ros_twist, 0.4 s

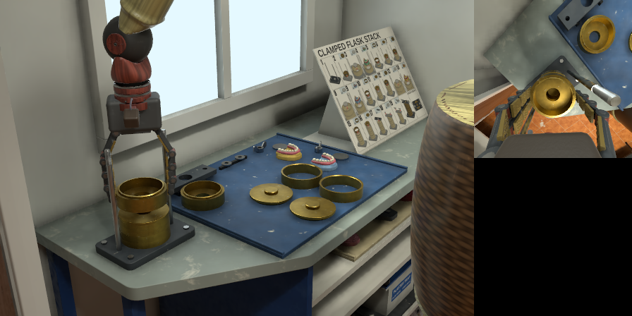R 617 307 118, 1 1 -100, -56 -83 -1, 93. Base. Camera -200 819 568, 68 -63 -38, -69 -73 -3

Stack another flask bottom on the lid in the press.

twist: {linear: {x: 0.003, y: 0.000, z: 0.000}, angular: {x: 0.00, y: 0.00, z: 0.00}}
gripper: {position: 0.084}
cmd_vel: {linear: {x: 0.000, y: 0.000}, angular: {z: 0.000}}
